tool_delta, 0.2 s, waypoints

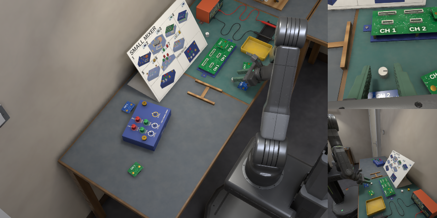R 251 1598 1176, -67 63 40, 51 0 86, 36. Base. Camera 1652, -5 85 53, 100 6 0

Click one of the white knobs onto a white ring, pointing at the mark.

R498499505500500500500 B500500500
